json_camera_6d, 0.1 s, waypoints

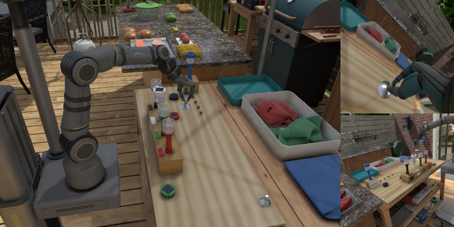R 66 -60 1129, 0 83 55, 100 4 -7, 2, tips 13 27 104, 13 47 105, 5 37 53. Base. Camera 872, 0 -84 -55
{"arm": {"position": [0.066, -0.060, 1.129], "rotation": [0.082, -0.551, 0.830, 0.997, 0.045, -0.069], "gripper": 0.002, "thumb": [0.013, 0.027, 0.104], "index": [0.013, 0.047, 0.105], "middle": [0.005, 0.037, 0.053]}, "base": [0.000, 0.000, 0.000]}

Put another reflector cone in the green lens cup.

{"arm": {"position": [-0.014, -0.094, 1.143], "rotation": [0.084, -0.547, 0.833, 0.996, 0.047, -0.069], "gripper": 0.000, "thumb": [0.014, 0.037, 0.101], "index": [0.016, 0.037, 0.101], "middle": [0.005, 0.037, 0.053]}, "base": [0.000, 0.000, 0.000]}
